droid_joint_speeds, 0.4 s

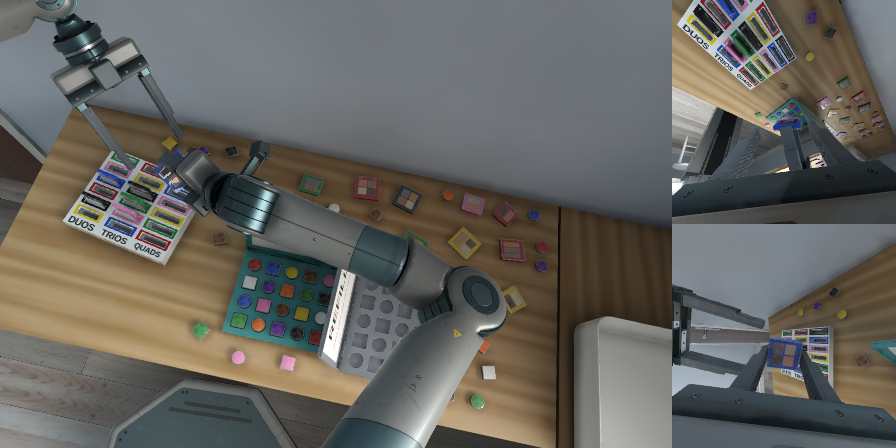R joints 65 36 -73 121 -129 55 114, 603 29 241, 42 66 -62, -26 -57 -78, 57. L joints 92 27 -92 75 127 -85 95, 626 70 283, -37 -43 -82, 76 -65 0, 88. Torso joints 711. Camera 251 -254 978, 38 -2 -93, 14 -99 7

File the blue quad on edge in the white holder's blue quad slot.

[-0.02, -0.09, 0.10, -0.05, 0.00, 0.02, 0.20, 0.64, 0.00, 0.00, 0.00, 0.00, 0.00, 0.00, 0.00, 0.31, 0.000]
